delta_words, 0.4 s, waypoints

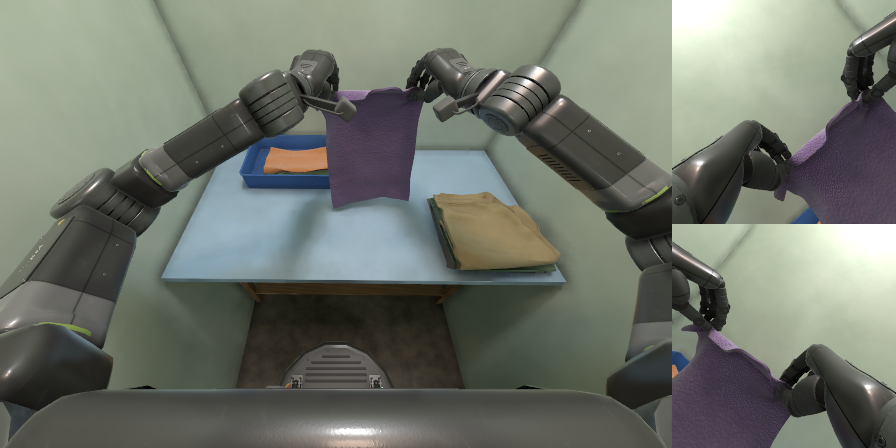R 167 225 525, -28 72 64, -27 -70 66, 1, tips 13 44 122, 16 60 126, 3 59 125, -13 51 122, -28 53 109. L -11 227 525, 22 72 66, -22 70 -68, 0, tips 16 -47 121, 20 -62 126, 4 -59 126, -12 -52 122, -27 -54 109. Base. Head 0 52. Camera 593, 0 80 59, 100 0 0

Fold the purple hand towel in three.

R left 2 up 10 away 4 tipaway 1 cw 1 close 1t506524487i503478491m502491496r500501500l500500500 L left 9 up 10 away 4 tipaway 1 ccw 1t503476487i500522491m501510495r500500500l500500500 B500500500
